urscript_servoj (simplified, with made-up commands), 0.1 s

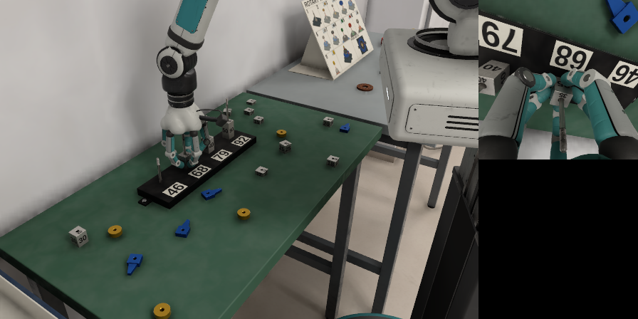R joints 9 57 97 -1 26 -40, 580 -91 41, 0 0 -100, 85 52 0, 24, tips 0 -18 146, 18 -6 147, 14 17 147, -11 17 147, -16 -6 146. Torso joints 870. Base. Camera 240 763 599, 20 -83 -53, -97 -22 -2
servoj([0.1530, 1.0010, 1.6848, -0.0144, 0.4593, -0.6900])
rq_move(216)
set_thumb([0.000, -0.018, 0.146])
set_index([0.018, -0.006, 0.147])
set_middle([0.014, 0.017, 0.147])
set_ring([-0.011, 0.017, 0.147])
set_little([-0.016, -0.006, 0.146])
set_torso([0.870])
set_base([0.000, 0.000, 0.0000])

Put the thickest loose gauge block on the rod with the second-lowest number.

servoj([0.1523, 1.0041, 1.6830, -0.0180, 0.4597, -0.6856])
rq_move(215)
set_thumb([0.000, -0.020, 0.146])
set_index([0.018, -0.005, 0.146])
set_middle([0.014, 0.017, 0.146])
set_ring([-0.012, 0.017, 0.147])
set_little([-0.018, -0.005, 0.145])
set_base([0.000, 0.000, 0.0002])
